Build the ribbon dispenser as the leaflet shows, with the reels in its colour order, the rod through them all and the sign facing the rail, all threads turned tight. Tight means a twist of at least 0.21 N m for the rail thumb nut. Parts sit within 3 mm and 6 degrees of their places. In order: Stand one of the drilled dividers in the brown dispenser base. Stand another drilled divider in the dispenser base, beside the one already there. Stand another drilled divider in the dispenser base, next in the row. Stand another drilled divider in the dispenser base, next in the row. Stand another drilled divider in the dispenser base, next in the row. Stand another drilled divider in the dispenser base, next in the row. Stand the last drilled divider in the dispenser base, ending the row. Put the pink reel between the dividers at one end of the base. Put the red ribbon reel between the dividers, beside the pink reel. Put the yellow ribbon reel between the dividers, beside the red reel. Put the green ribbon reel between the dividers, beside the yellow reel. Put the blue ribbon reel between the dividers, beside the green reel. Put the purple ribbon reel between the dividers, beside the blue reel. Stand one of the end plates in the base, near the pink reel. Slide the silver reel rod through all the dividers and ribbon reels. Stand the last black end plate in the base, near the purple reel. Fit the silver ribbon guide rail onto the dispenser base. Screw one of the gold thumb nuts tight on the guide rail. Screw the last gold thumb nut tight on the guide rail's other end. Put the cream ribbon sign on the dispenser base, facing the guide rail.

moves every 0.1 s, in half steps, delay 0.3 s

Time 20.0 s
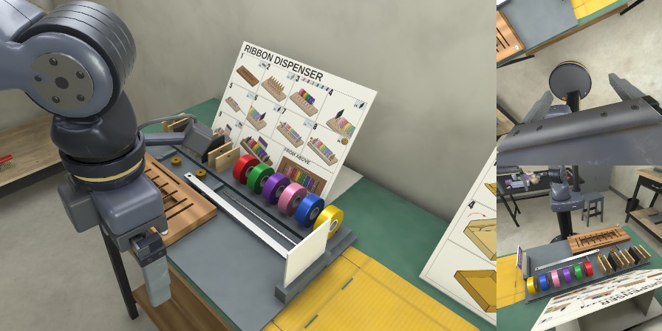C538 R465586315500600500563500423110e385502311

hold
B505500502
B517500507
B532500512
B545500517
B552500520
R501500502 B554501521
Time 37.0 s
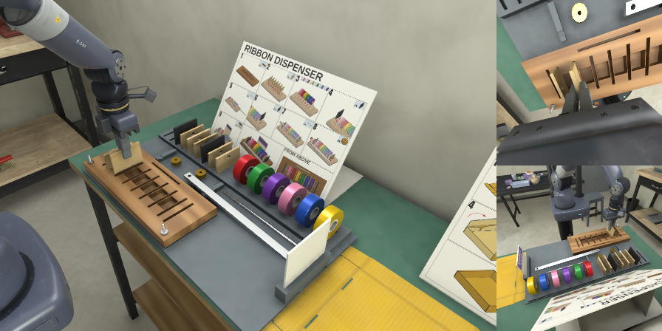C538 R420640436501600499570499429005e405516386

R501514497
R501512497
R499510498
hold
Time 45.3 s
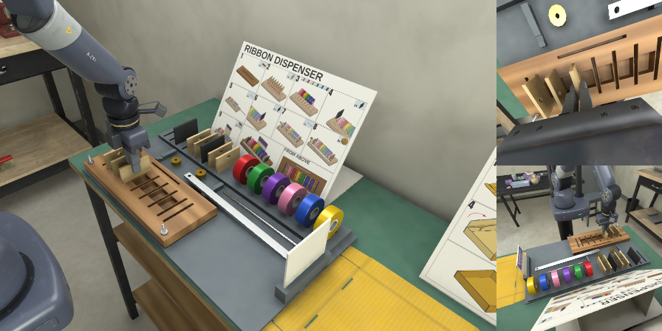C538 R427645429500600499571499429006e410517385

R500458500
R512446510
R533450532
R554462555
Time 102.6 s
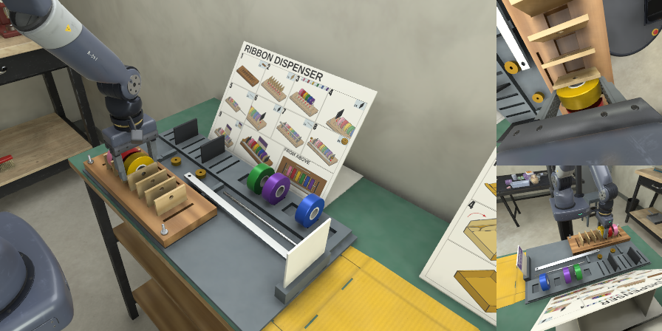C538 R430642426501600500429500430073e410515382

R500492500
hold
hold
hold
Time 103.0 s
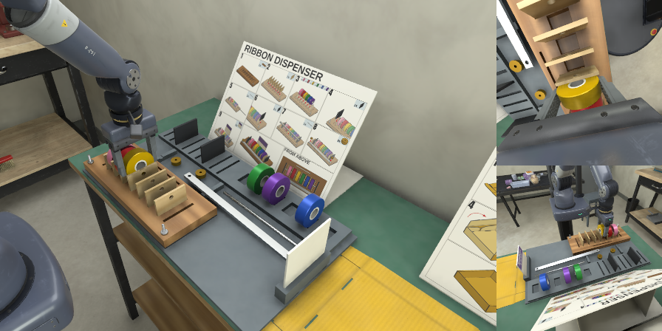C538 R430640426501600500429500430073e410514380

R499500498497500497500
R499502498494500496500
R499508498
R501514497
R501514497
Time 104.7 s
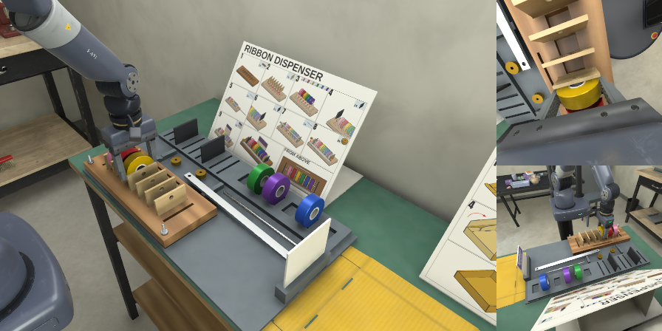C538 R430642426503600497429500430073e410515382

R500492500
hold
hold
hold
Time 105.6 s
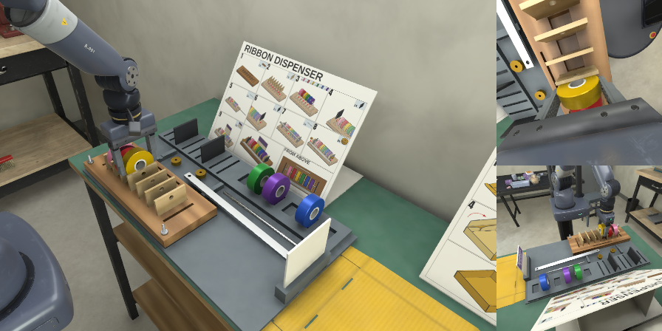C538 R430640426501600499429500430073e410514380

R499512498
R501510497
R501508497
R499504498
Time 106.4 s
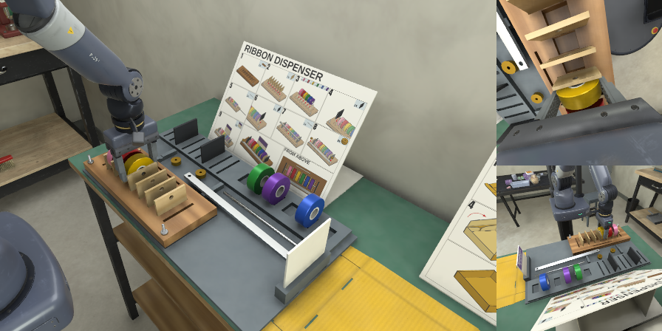C538 R430644427499600500429500430073e411516383

R501502497
hold
hold
R499500498500500500510
hold
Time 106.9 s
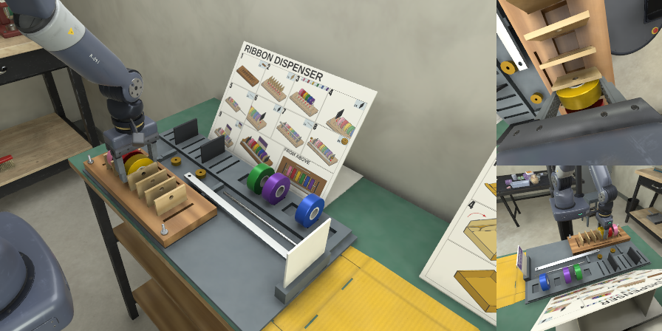C538 R430645426500600500429500430073e412516383

hold
hold
R501496497
R501474497
R504448499
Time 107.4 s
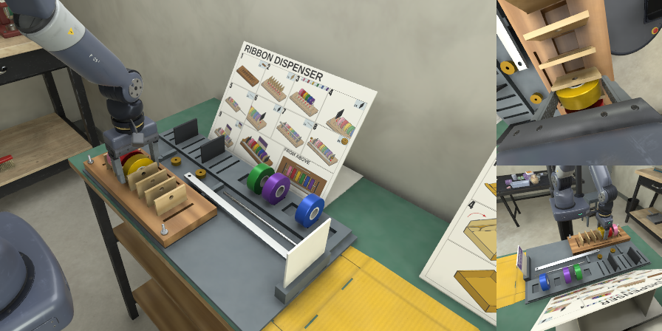C538 R430645426500600500429500430083e412516383

R521430499
R542426497500500500503
R569438496
R589458493
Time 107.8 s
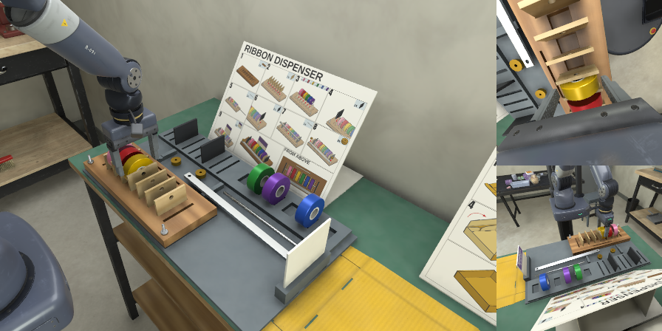C538 R432635426500600500429500430083e410512377

R600478493
R604486494
R602494494
R604500494
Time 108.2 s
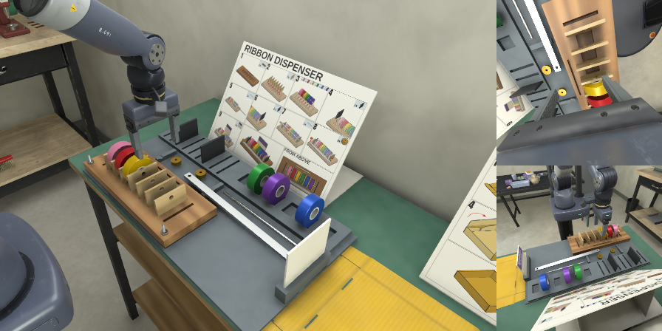C538 R450625426499600501429500430086e415511373

R604504492
R602508492
R604514494
R602520494
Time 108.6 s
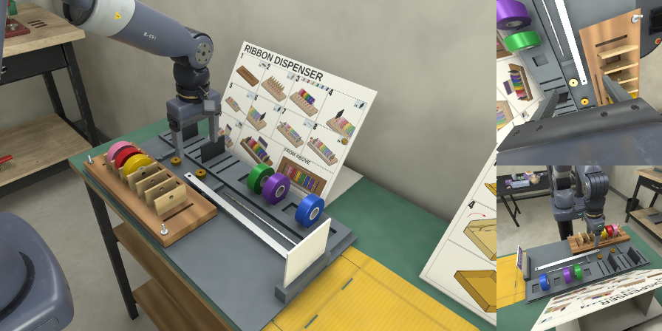C538 R473625425499600500429500430086e427517374

R595526493
R587532493
R562534494
R533530496
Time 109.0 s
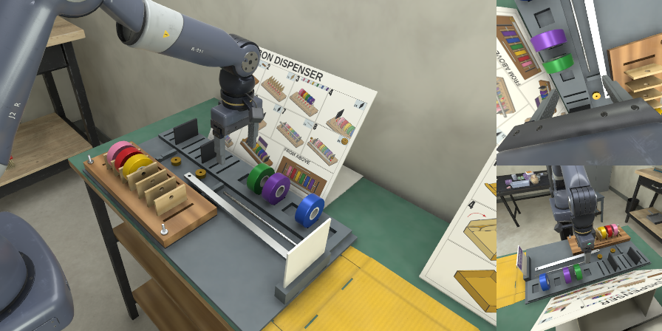C538 R495629424499600500429499430086e440527377

R512522498
R504516499
R500510500
R497504499
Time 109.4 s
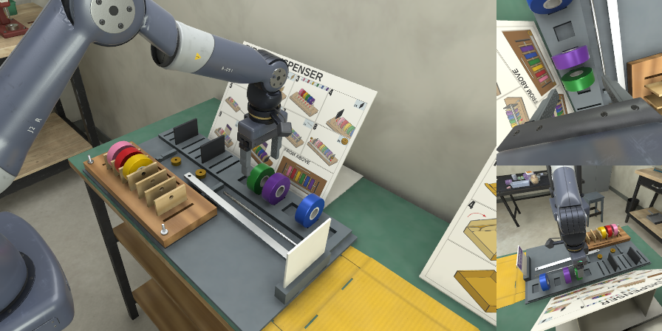C538 R504636424499600500429500430086e447535379

R497500499
hold
hold
hold
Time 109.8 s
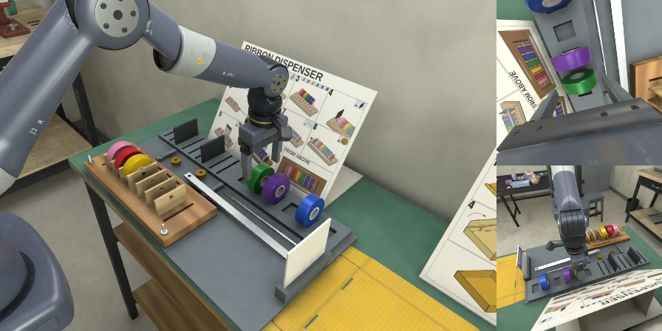C538 R504637424500600500429500430086e448535379

hold
R497498499
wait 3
R499520498499500498500
R497538499
R497540499
R499532498
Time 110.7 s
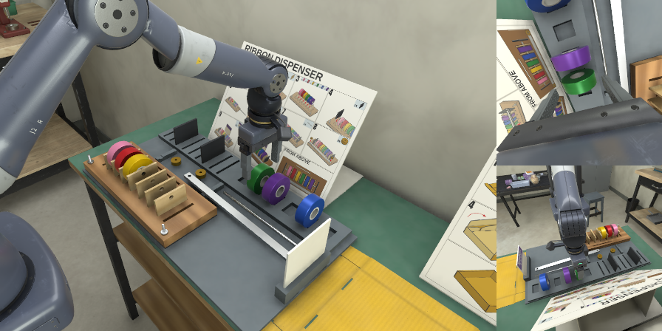C538 R504639424500600500429500430086e448536379

R499522496
R499512496
R499504498
hold
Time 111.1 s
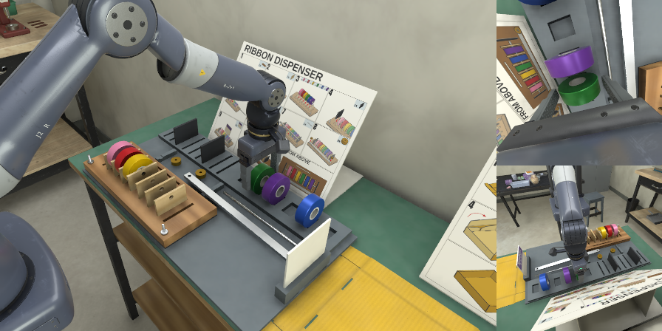C538 R504647424500600500429500430086e450540381

R497498499500500500478
R497498499
hold
hold
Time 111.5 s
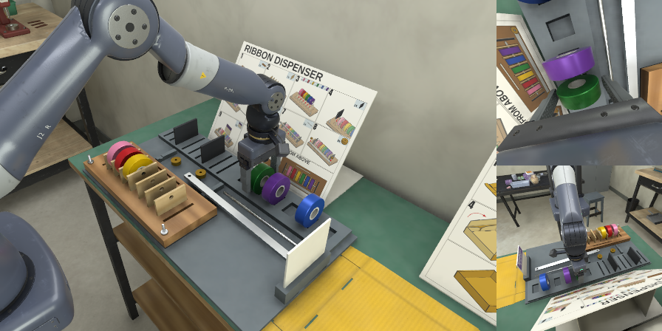C538 R504647424500600500429500430082e450540381

hold
hold
R499476498
R493452498
R467442497
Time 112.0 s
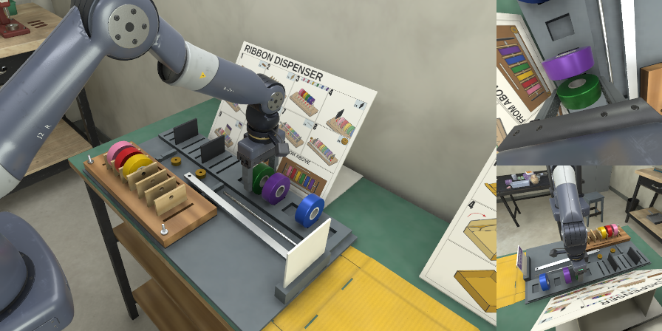C538 R504647424500600500429500430073e450540381

R437444498
R417450494
R406460494
R402466494
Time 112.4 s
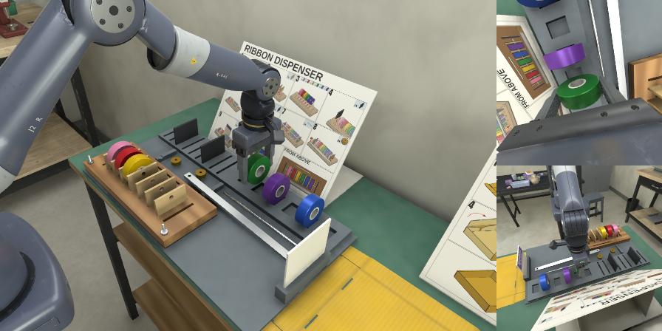C538 R497636423501600500429500430073e443531378

R399472492
R399476492
R397478493
R397484493
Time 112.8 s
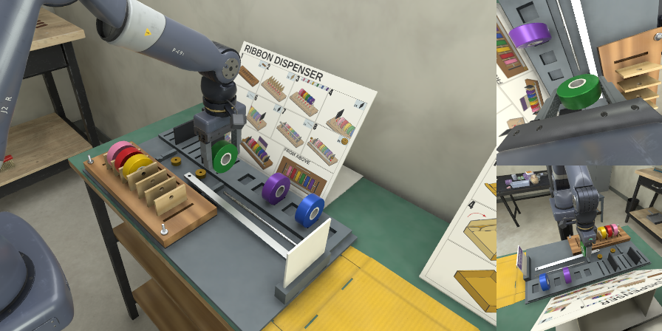C538 R476629422501600500429500430073e429519375

R397490493
R397496493
R404506495
R428524495
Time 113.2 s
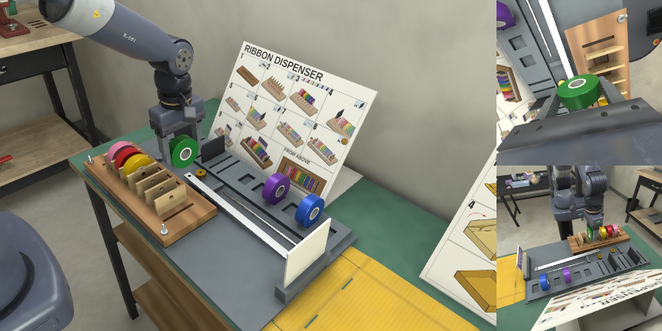C538 R456626421501600500429500430073e419512371

R458542496
R482548498
R495542498
R499528498
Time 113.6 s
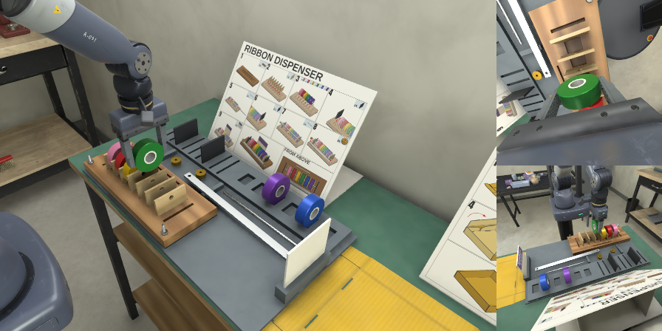C538 R437631420501600500429500430073e410509371

R499516498
R501510497
R501506497
hold
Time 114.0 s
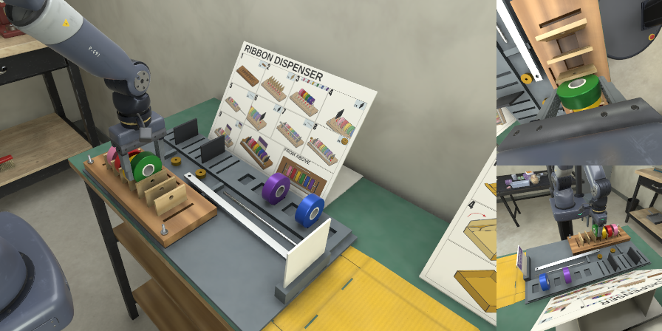C538 R437638420500600500429500430073e412512376

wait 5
R502500499
hold
hold
hold
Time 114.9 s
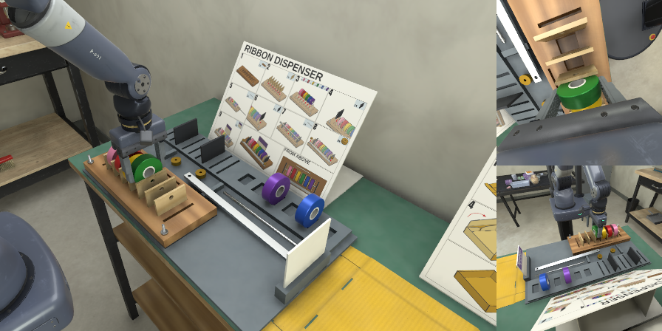C538 R437639420500600500429500430073e413512376

R500500496497500497500
R500504496493500494500
R499510498
R499514498
R499516498
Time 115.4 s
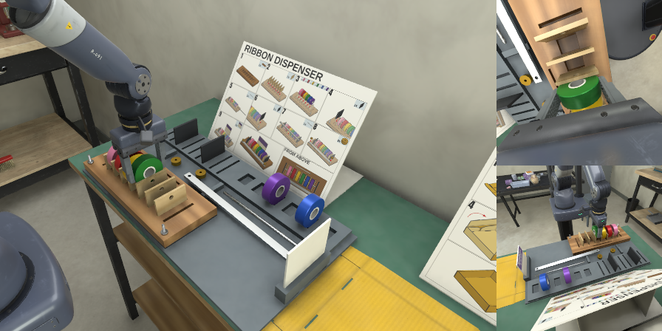C538 R437639419502600498429500430073e413513377

R499514498
R501512497
R501510497
hold
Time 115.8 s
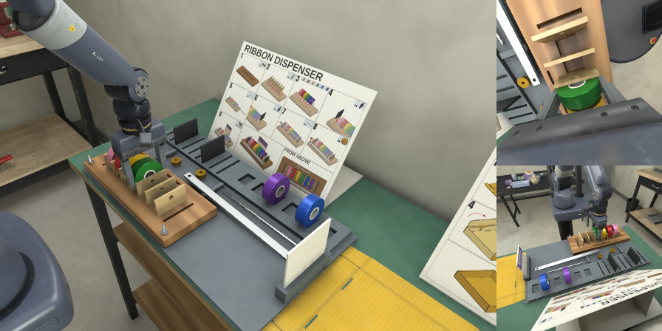C538 R437643419503600497429500430073e414515380

R501510497500500500500
hold
hold
R501498497
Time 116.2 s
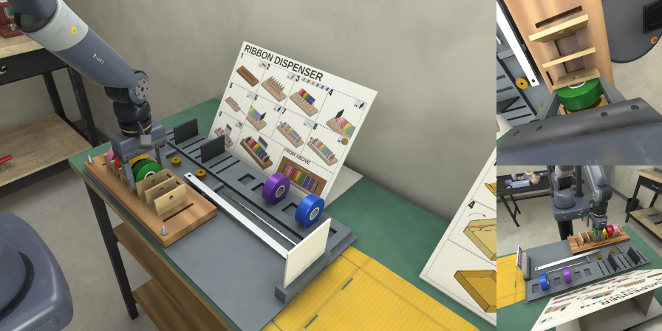C538 R437643419503600497429500430073e414515380

R501486497
R501480497
R499482498
R499488498
R499492498
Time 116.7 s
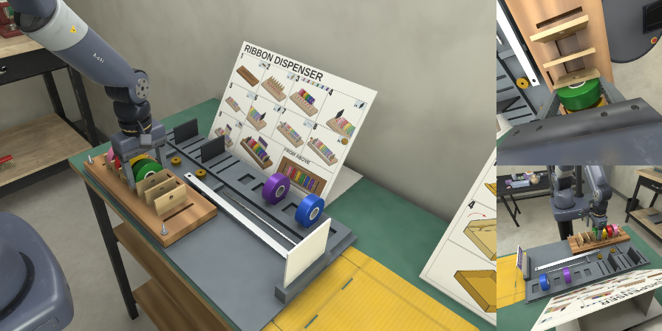C538 R437642419503600497429500430073e413514378

hold
hold
hold
R500500500503500503500
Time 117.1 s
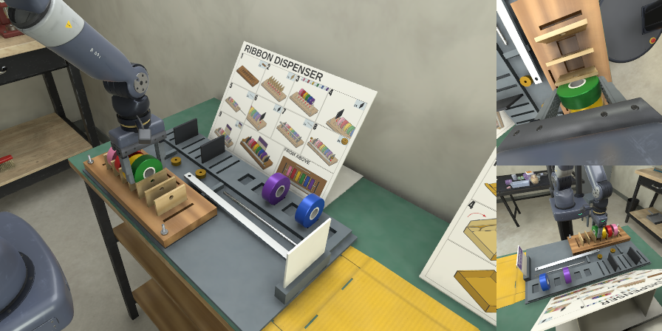C538 R437639419503600497429500430073e412513377

R498502501507500506500
R500508500506500504500
R499514498
R499514498
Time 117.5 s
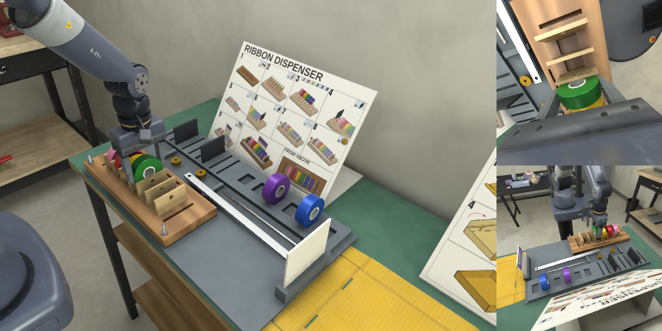C538 R437640420501600499429500430073e413513377

R499512498
R500510500
R500508500
R499504498
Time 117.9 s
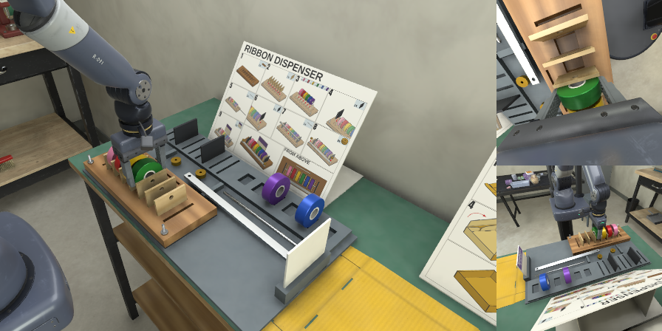C538 R437642420500600500429500430073e414514378

hold
hold
hold
R501500497
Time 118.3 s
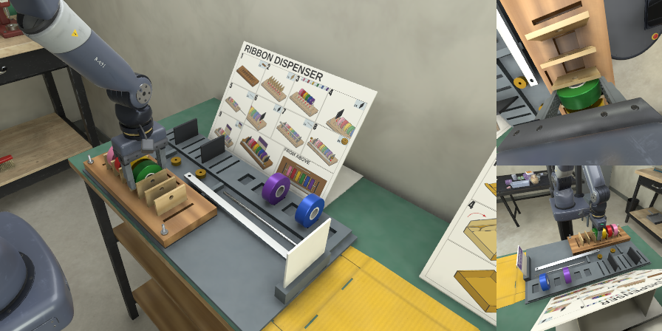C538 R437644420500600500429500430073e415515379

R501502497
R500502500
hold
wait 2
R499500498501500502510
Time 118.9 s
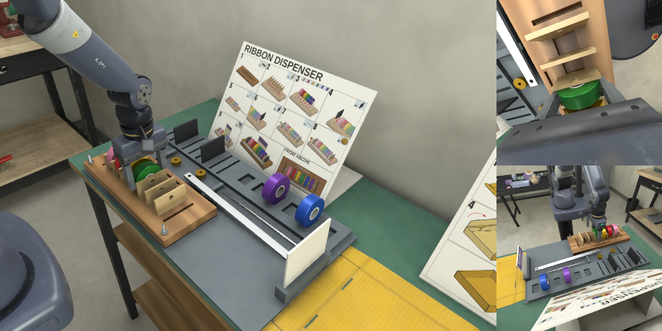C538 R437644420500600500429500430073e415515380

hold
R501500497500500500500
hold
R499484498
R499456498
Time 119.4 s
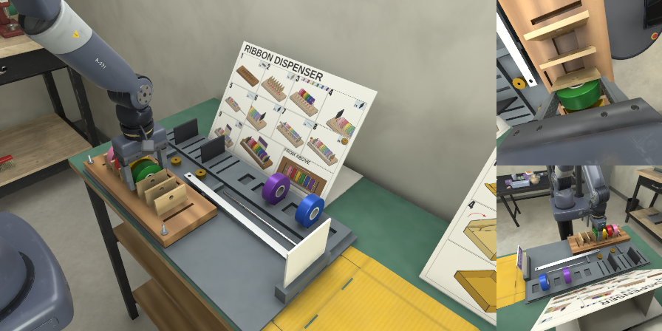C538 R437645420500600500429500430082e415515380

R513434495
R539426490
R568436481500500500503
R589456476
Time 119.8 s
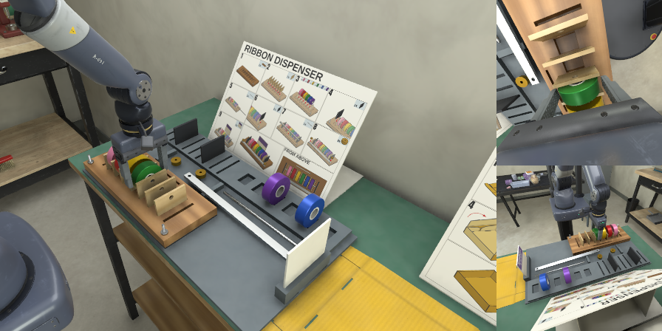C538 R437638420500600500429500430083e412511374

R603472473
R607482473
R607490473
R609494471
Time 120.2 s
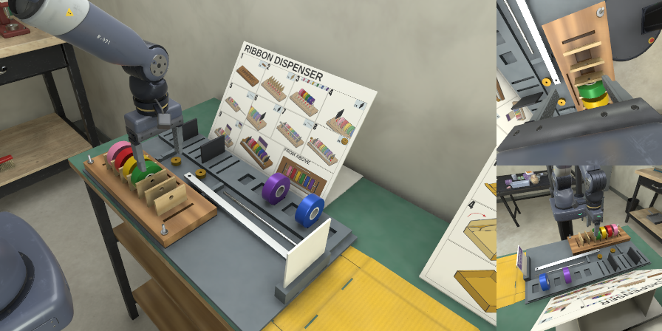C538 R453626416500600500429500430086e417510367

R609498471
R609502471
R607506471
R607508471
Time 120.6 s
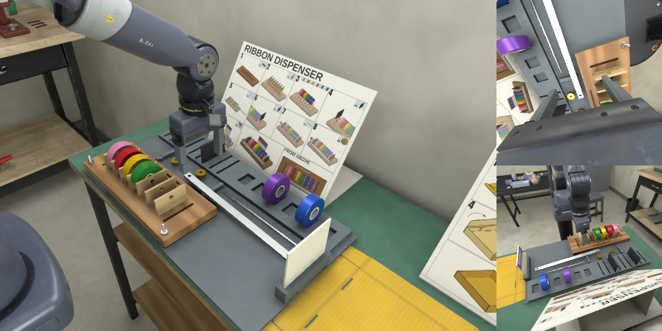C538 R477624410500600500429500430086e429514367

R607510471
R609514471
R605520472
R603526473
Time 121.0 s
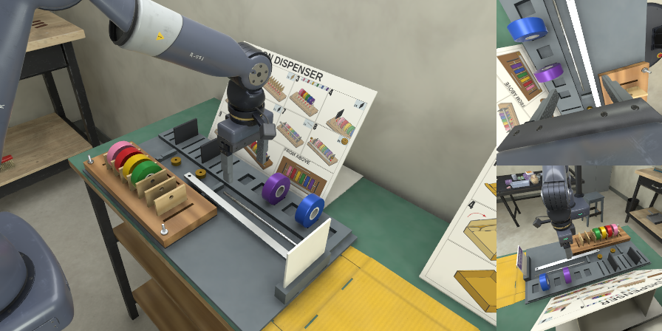C538 R501625404500600500429500430086e443523366

R589530476
R561532482
R534530489
R514522497
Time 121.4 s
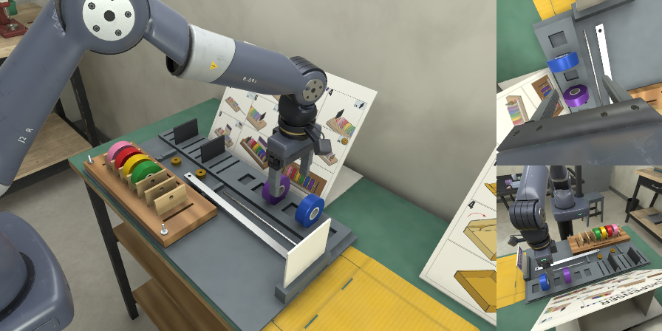C538 R524630399500600500429500430086e457537366

R502514499
R498508501
hold
R497500499
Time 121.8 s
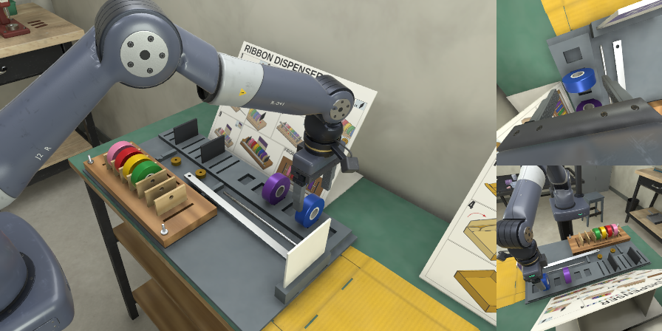C538 R531636397500600500429500430086e461543366

hold
hold
hold
hold
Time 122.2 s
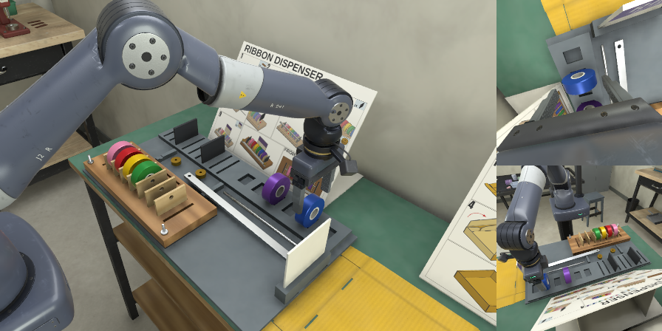C538 R531637397500600500429500430086e461543366

hold
R497498499
R496498500
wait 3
R499520498
R499538498
R497542499
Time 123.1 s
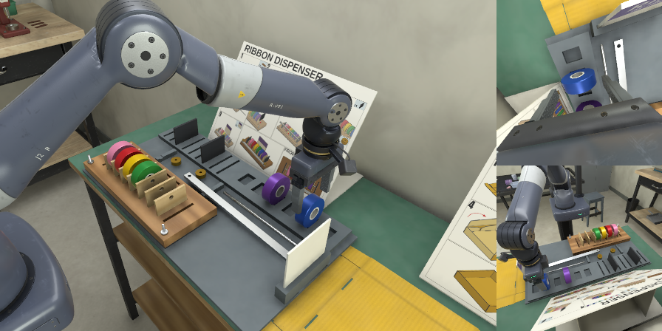C538 R531637397500600500429500430086e461543366

R497530499
R497520499
R499512498
R499504498
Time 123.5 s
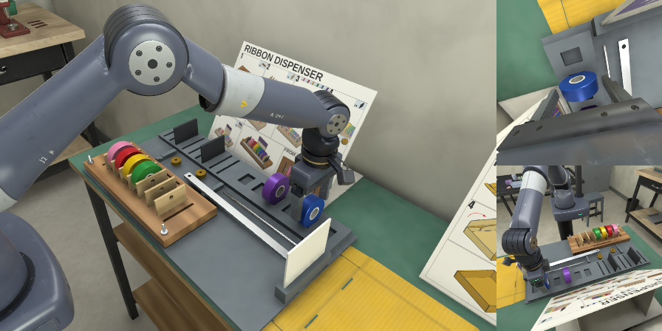C538 R531645397500600500429500430086e463547367

hold
R499498498500500500478
hold
hold
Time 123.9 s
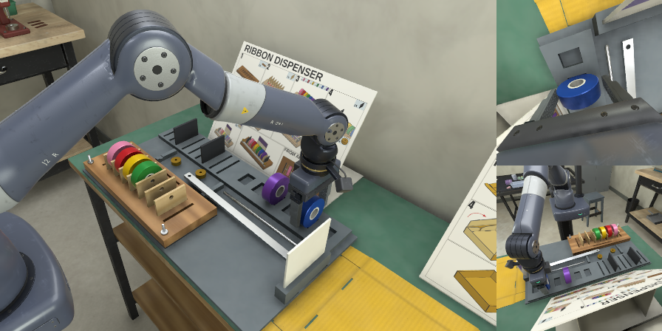C538 R531647397500600500429500430086e463547367

R498498501
hold
hold
hold
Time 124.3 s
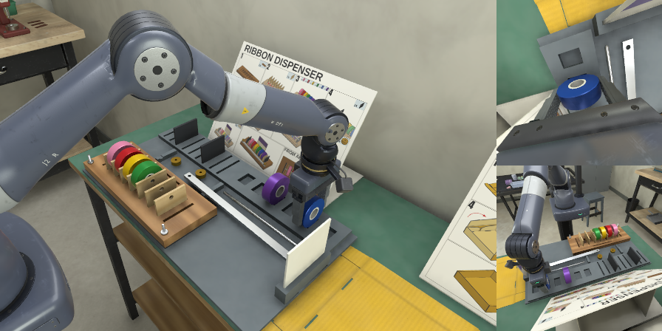C538 R531647397500600500429500430073e463548367

hold
R497470499
R491442499
R463426505
R432430512
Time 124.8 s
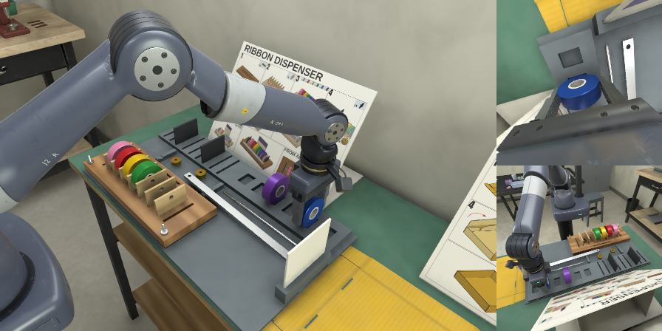C538 R531645397500600500429500430073e463546367

R411440518
R398456518
R392468520
R394474520
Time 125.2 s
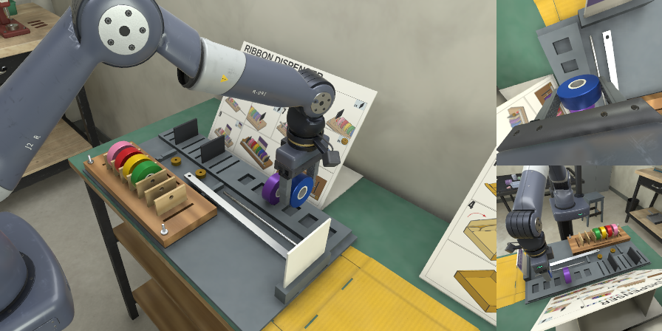C538 R521632399501600500429501430073e456536366

R392478519
R390482519
R390488519
R390492519
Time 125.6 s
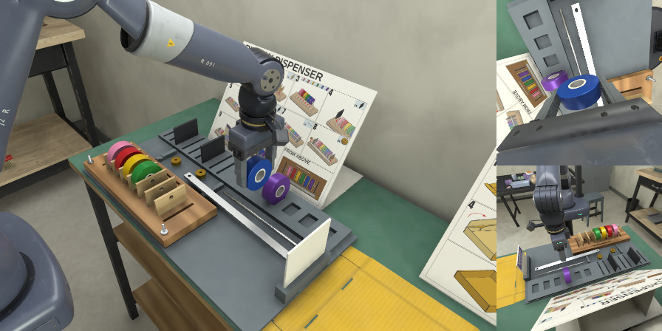C538 R495625404501600500429500430073e437519365

R388496520
R390500519
R390504519
R396512519
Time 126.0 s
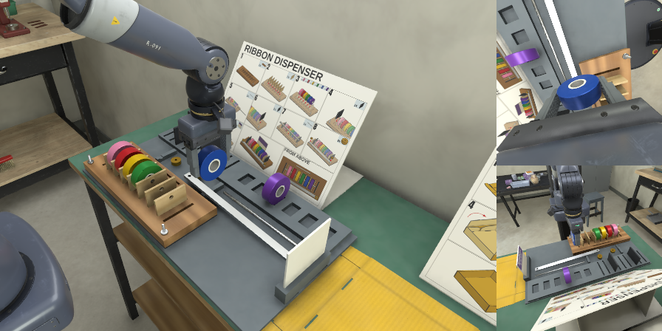C538 R470624408501600500429500430073e423511365

R414526515
R436540511
R463550505
R487552500
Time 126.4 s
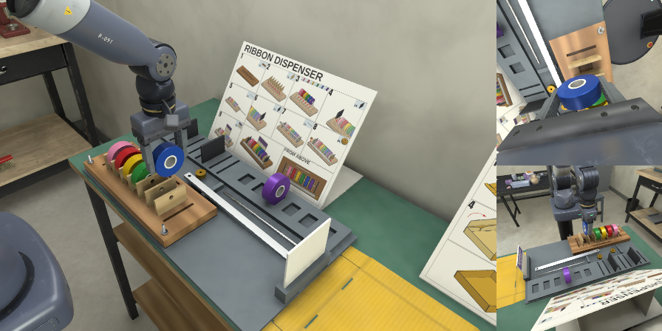C538 R448627412501600500429500430073e413508365

R500540500
R502524499
R499512498
R499504498
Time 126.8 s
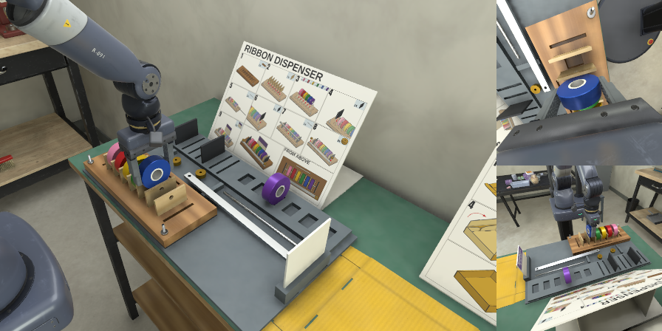C538 R444637413500600500429500430073e415511372

hold
R501500497
hold
hold
hold
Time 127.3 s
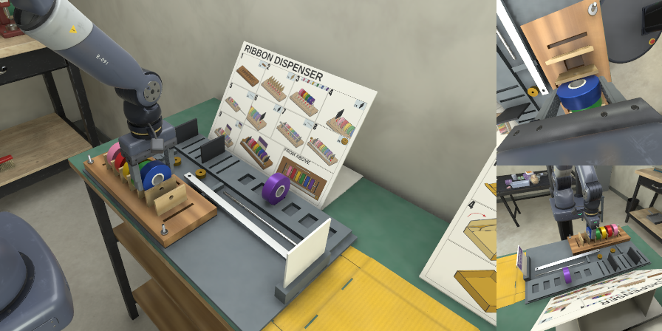C538 R444639413500600500429500430073e416512373

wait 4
R502508499
R500514500
R499514498
R499512498
R499510498
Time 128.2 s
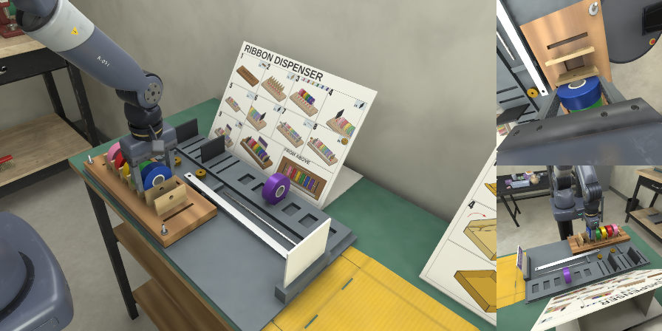C538 R444641413500600500429500430073e417513374

R499510498
R499510498
R499508498
hold
